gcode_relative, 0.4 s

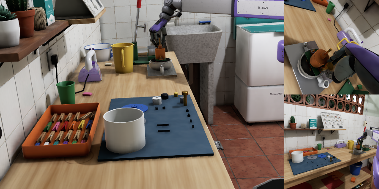R 316 -736 146, -7 0 -100, 100 -1 -7, 18, tips 15 30 122, 24 63 123, 7 64 123, -9 31 78, -18 32 70. Base. Camera 1371 894 513, -47 -82 -32, -86 51 -6

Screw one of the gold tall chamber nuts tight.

G91 G1 X-0.1 Y0.2 Z-0.3 A0.1 B0.0 C-5.5 S1.3
M100 (thumb) 0.7 7.2 -3.2
M100 (index) -1.0 -4.3 -1.0
M100 (middle) -0.5 -4.3 -1.8
M100 (ring) 0.4 -0.9 -4.5
M100 (little) 0.6 -1.7 -5.7
